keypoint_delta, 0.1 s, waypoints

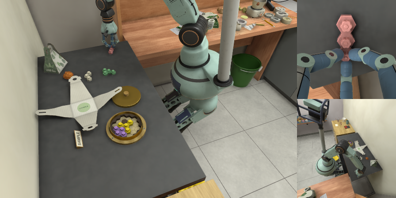R -219 680 1116, 1 100 0, -84 1 55, 10, tips 0 -14 145, 11 6 146, -11 6 146. Base. Camera 706, 0 71 70, 100 0 0

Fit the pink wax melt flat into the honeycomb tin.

R501501500492500505508499494t500508496i489493493m511493493 B500500500
